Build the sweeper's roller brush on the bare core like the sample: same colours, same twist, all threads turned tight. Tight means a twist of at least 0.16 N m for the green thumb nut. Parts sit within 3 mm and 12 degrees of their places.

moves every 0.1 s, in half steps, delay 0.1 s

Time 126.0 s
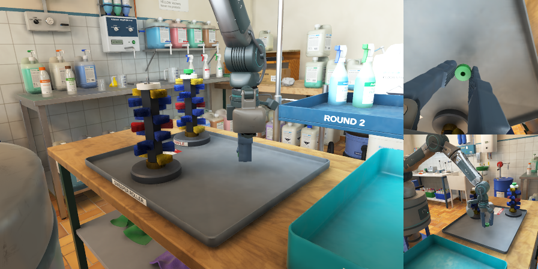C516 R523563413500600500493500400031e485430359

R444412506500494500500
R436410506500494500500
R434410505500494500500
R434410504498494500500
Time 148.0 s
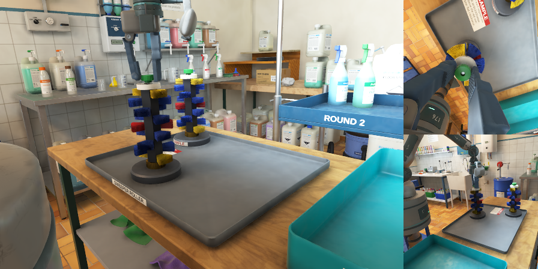C516 R469512418500600500600500504031e448392343

hold
hold
R500498500500496500500
R502498502500476500500
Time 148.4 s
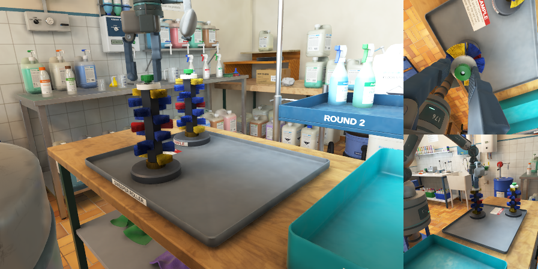C516 R469513418500600500600500504042e448392343

R504498506500450500500
R501498510500422500500
R495498513500400500500
R489496513501390498500
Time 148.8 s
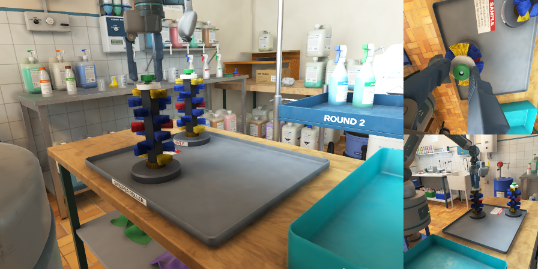C516 R470513420500600500593500536042e448393344

R485496509501388498500
R483496506501388499500
R483498504500388500500
R483498501500388500500
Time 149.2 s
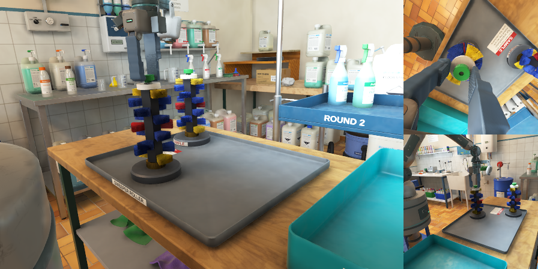C516 R467513422500600500539500592042e447394346

R483498497500390500500
R482498494500390498500
R484498489500388498500
R486496486500388500500
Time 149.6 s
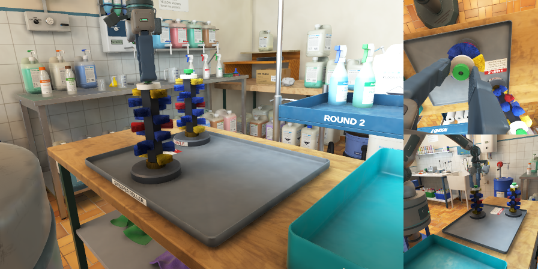C516 R463513422500600500462500592042e445394346

R490496483500388500500
R492496483500388500500
R494498480500388500500
R496498480500390500500
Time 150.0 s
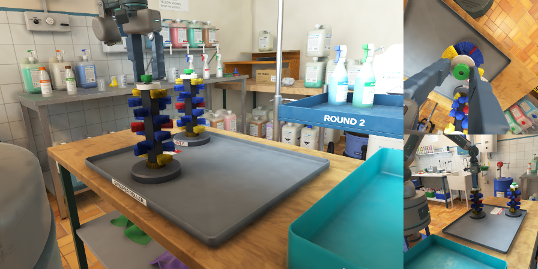C516 R461513420500600500407500536042e444392344

R501498480500390498500
R507498480500388498500
R510498482500388500500
R512498483498388499500
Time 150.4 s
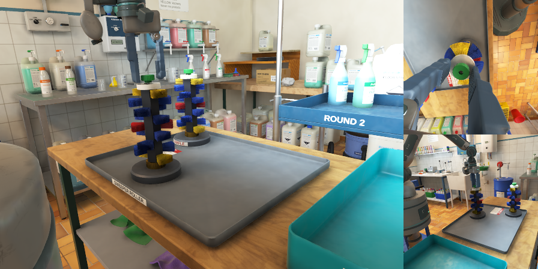C516 R461513416500600500409500459042e444390341

R515496486500388497500
R516496488500388497500
R518498491500388500500
R518498496500388500500
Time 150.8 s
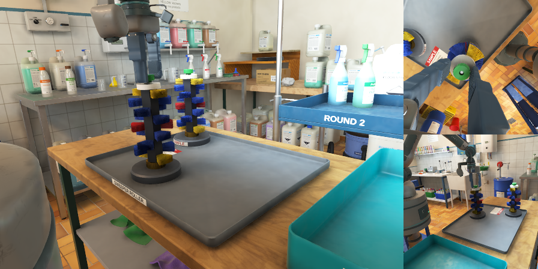C516 R464512414500600500466500406042e445389340

R518498499500388498500
R518496503500390498500
R515498506501392498500
R509498509501408498500
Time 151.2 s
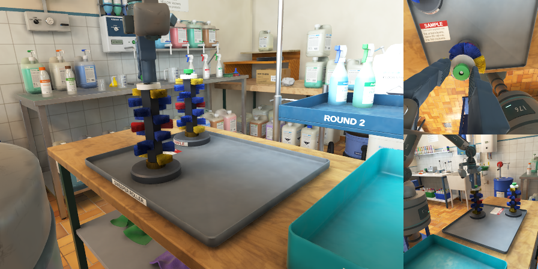C516 R467512414500600500544500410042e447390340

R503498510501430498500
R500498506500462500500
R500498500500486500500
R499498498
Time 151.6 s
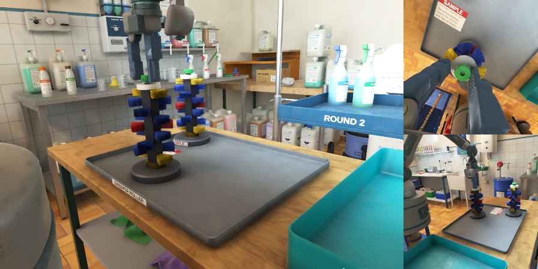C516 R468513416500600500583500444042e448391342

hold
hold
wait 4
R496496498500500500460
R496496498500500500460
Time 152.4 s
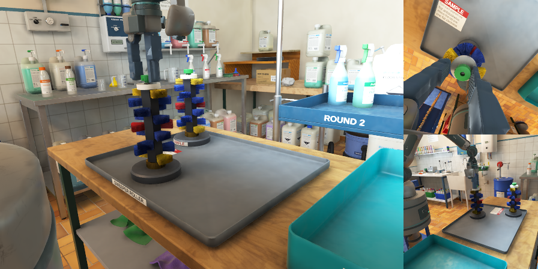C516 R468513416500600500583500444042e448391342

R499496498500500500460
R499496498500500500469
hold
hold
R498496497501514502500
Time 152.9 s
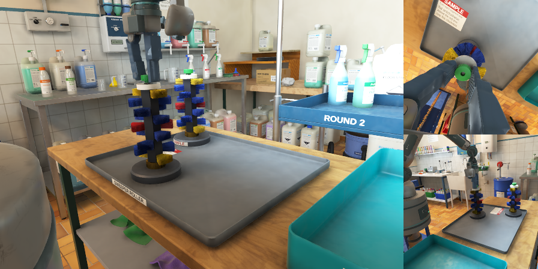C516 R468513416500600500583499444031e447391342

R496496493501538502500
R491496491501568502500
R488496489501594502500
R484496491502610501500
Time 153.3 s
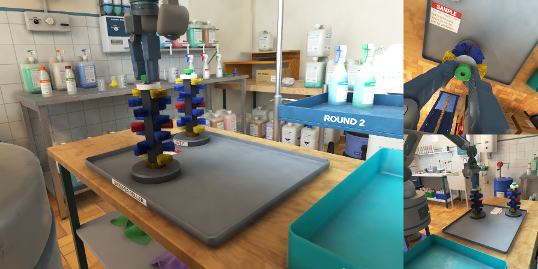C516 R468513415500600500566499425031e447391341

R482496494502616501500
R482496496501616503500
R482496500502616502500
R482496504502616502500
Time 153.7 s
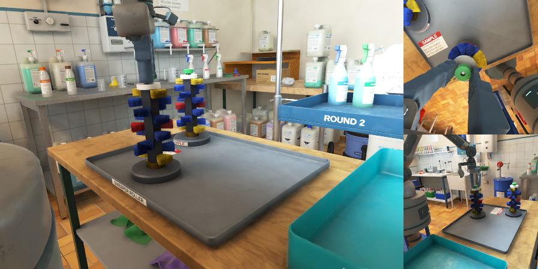C516 R465513414501600499491499400031e446390341

R483496507503616503500
R486496508504616503500
R488496510501616502500
R490496513502616501500
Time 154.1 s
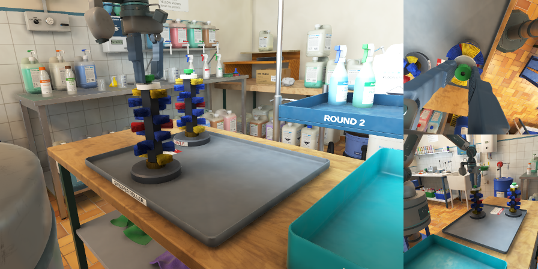C516 R462513416500600499420500439031e445390342

R494496513502616501500
R497496514502616500500
R500496514502616502500
R504496513502616502500
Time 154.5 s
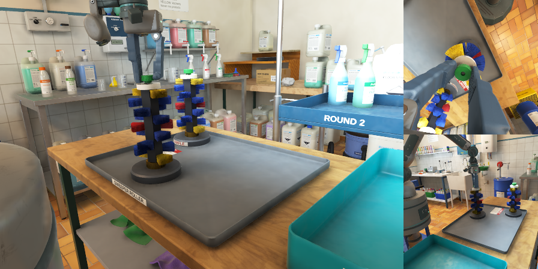C516 R461513419500600499402501518031e444392344

R506496510503616501500
R508496509503616501500
R511496505501618501500
R512496503502618501500
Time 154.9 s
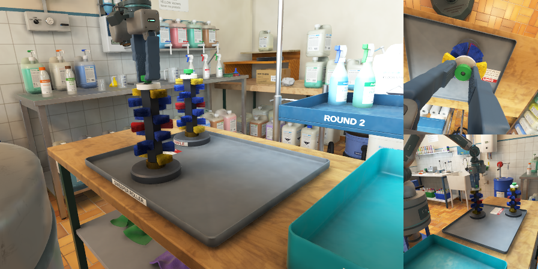C516 R463513421500600499447501585031e445393345

R513496500502618501500
R512496498502616500500
R514498493502616502500
R512498490502618501500
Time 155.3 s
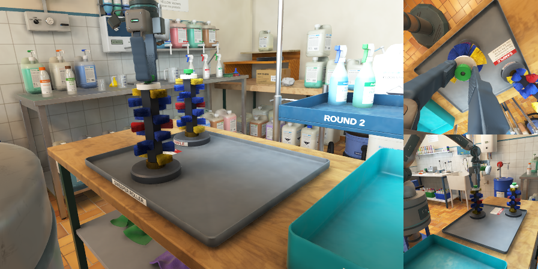C516 R466513422500600499527501596031e447394346

R510496488502620499500
R509498485500600500500
R506498487499568502500
R502498489499536502500
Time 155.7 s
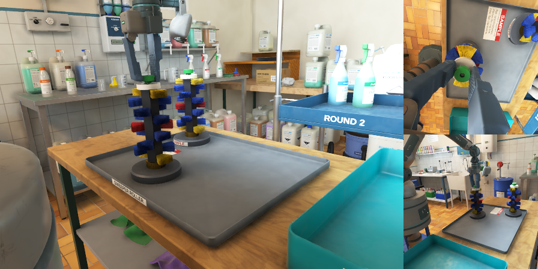C516 R468513421500600501587499550032e448393344

R499498493498516499500
hold
hold
R500498494499508502500
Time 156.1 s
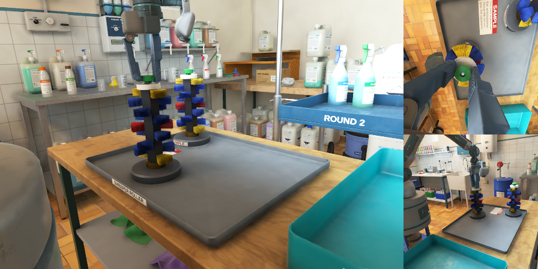C516 R469513420500600500594500535030e448393344

R500498494499518502500
R501496492500524500500
R500496494500522500500
R500496494500514500500
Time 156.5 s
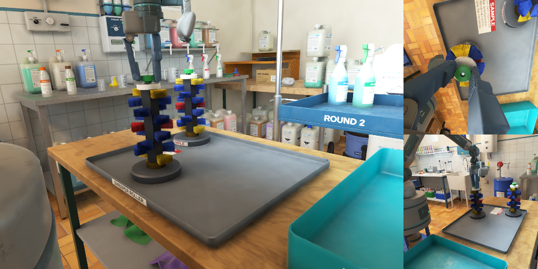C516 R469513419500600500597500526030e448393344

hold
hold
R499496494500504500530
hold
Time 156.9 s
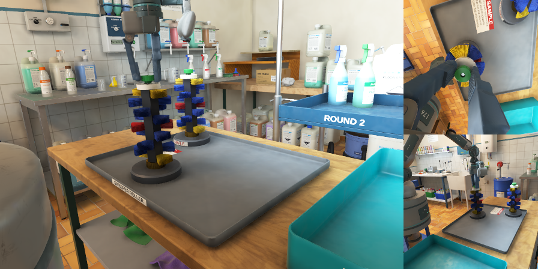C516 R469513419500600500598500521030e448392344

hold
R499498496
R499494496
R503478496
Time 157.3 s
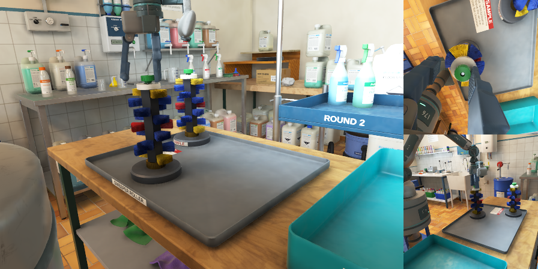C516 R469513419500600500598500519060e448392344

R505454497
R502430490
R498420481
R494420468
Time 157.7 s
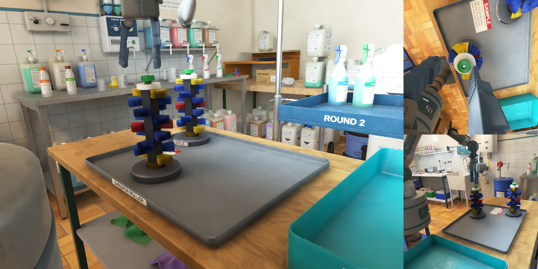C516 R469503418500600500598500519060e447390340

R490426457
R490442459
R492460468
R497480483
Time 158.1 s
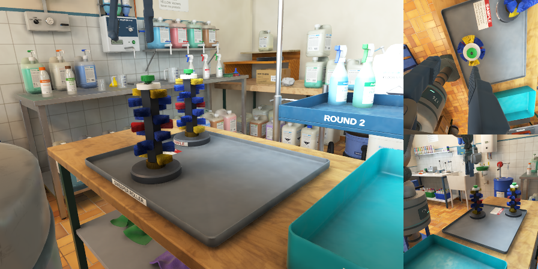C516 R468490411500600501598499519060e444383329

R500492492
hold
hold
hold
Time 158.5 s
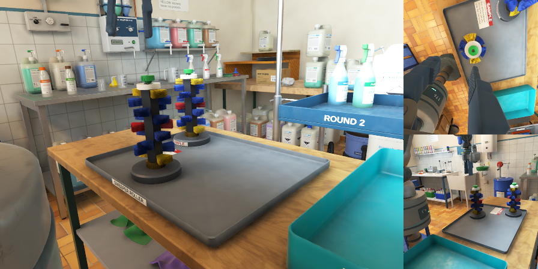C516 R467488409500600500598500519060e444382326

hold
hold
hold
hold
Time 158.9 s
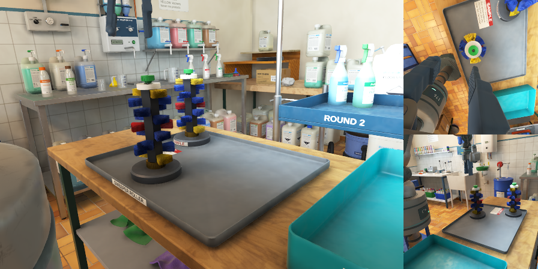C516 R467488409500600500598500519060e443382326

hold
hold
hold
hold
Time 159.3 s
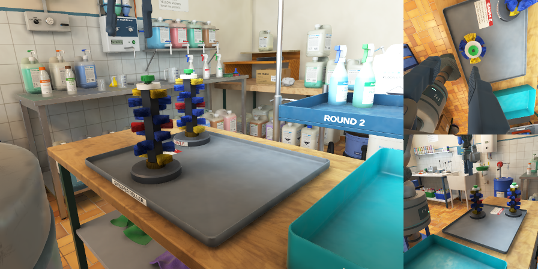C516 R467488409500600500598500519060e443382326

done
